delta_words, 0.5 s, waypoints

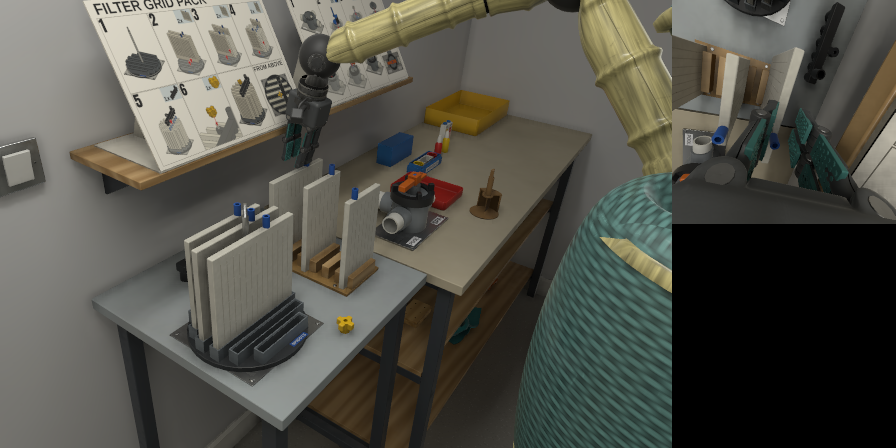R -60 466 1131, -18 98 12, -80 -22 55, 26. Camera 734, 3 49 87, 100 -6 0

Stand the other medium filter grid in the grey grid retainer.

R right 3 down 44 away 3 tipaway 0
